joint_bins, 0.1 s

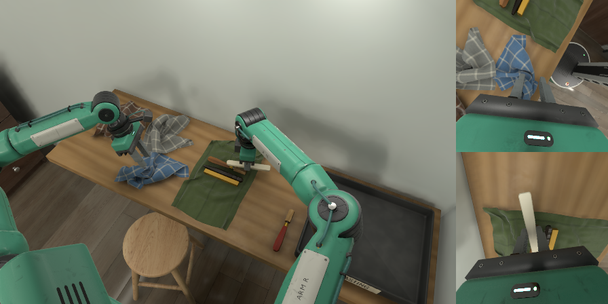R joints 99 6 -110 63 -74 78 -53, 699 13 54, 0 -1 -100, -96 -29 0, 19. L joints 79 66 -70 111 103 -86 -25, 528 299 121, 1 -35 -94, -94 -33 11, 31. Torso joints 579. Base. Camera 133 -191 927, 53 26 -80, 44 -90 0

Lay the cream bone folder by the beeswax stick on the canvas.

127 121 128 118 129 130 137 33 128 128 128 128 128 128 128 72 128 128 128 128
